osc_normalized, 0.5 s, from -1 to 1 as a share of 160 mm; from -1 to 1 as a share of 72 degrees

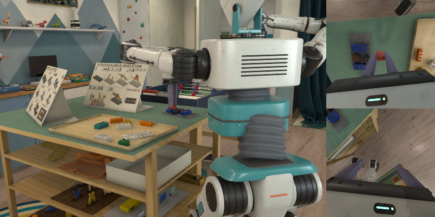R 369 -218 232, 0 0 -100, -2 -100 0, 128. L 505 174 78, -1 1 -100, -76 65 1, 30. Base. Camera -982 537 394, 96 -20 -22, -21 -98 -2

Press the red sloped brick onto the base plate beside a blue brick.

[0.000, 0.000, 0.000, 0.000, 0.000, 0.000, -1.00, 0.122, -0.576, -0.082, 0.002, -0.006, -0.148, 0.70, 0.000, 0.000, 0.000]
